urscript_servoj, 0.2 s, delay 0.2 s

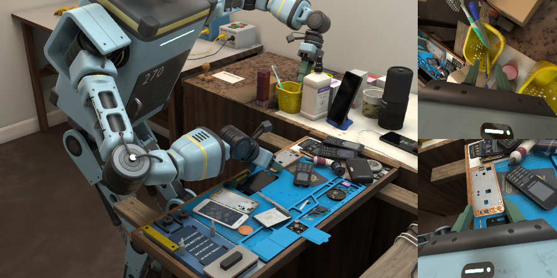R joints 76 33 -77 106 -119 39 -8, 461 27 781, 20 74 -64, 97 -26 0, 67. L joints 83 91 -66 102 116 -77 2, 388 460 885, -2 -46 -89, 5 89 -46, 34. Torso joints 398. Base. Camera 945 -1145 1535, -45 76 -47, 86 51 0
servoj([1.3284, 0.5721, -1.3508, 1.8527, -2.0802, 0.6763, -0.1444]) # right
rq_move(101) # right
servoj([1.4546, 1.5848, -1.1601, 1.7799, 2.0221, -1.3427, 0.0390]) # left
rq_move(176) # left
set_torso([0.398])
set_base([0.000, 0.000, 0.0000])

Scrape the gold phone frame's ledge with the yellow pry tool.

servoj([1.3253, 0.5702, -1.3523, 1.8512, -2.0852, 0.6753, -0.1431]) # right
rq_move(123) # right
servoj([1.4538, 1.5880, -1.1603, 1.7831, 2.0229, -1.3372, 0.0463]) # left
rq_move(255) # left
set_base([0.000, 0.000, 0.0001])
